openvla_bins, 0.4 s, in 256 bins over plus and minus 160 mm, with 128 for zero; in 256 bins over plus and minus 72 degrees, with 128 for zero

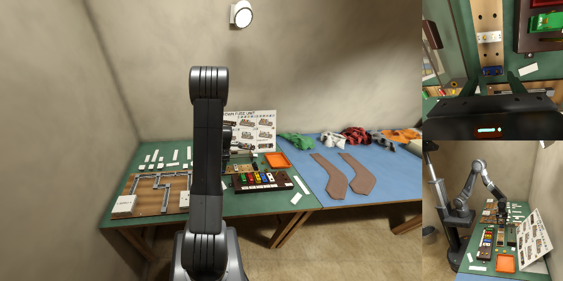R 72 142 857, 0 79 61, 10 61 -79, 66. Base. Camera 704, 0 -79 -61

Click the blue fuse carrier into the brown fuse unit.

128 149 144 128 128 128 152 128 128 128
